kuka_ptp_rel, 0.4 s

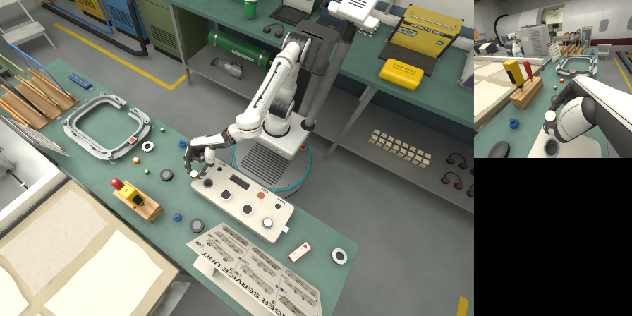R joints -6 -5 107 -68 58 113, 676 -65 120, 64 7 -76, 13 -99 2, 13, tips 21 43 176, 22 91 178, 10 64 89, -15 61 80, -31 59 72. Torso joints 272. Base. Camera 902 294 926, -41 -28 -87, -58 81 1

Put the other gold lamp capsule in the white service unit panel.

PTP_REL {A1 -4.57, A2 -2.38, A3 4.65, A4 -1.76, A5 0.49, A6 3.57}
GRIP(0.0)
